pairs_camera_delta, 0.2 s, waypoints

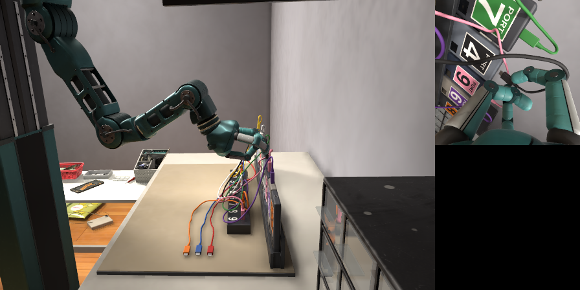R 127 23 868, 93 37 4, 37 -90 -25, 25, tips 0 30 106, 14 8 135, -14 8 135. Base. Camera 436, -3 -96 -27

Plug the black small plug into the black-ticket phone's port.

position x=+0 y=+4 z=+2 grip=-15 thumb thumb_x=+0 thumb_y=+0 thumb_z=+0 index index_x=-21 index_y=-12 index_z=-20 middle middle_x=+22 middle_y=-13 middle_z=-20 | base forward=+0 left=+0 turn_left=+0.0
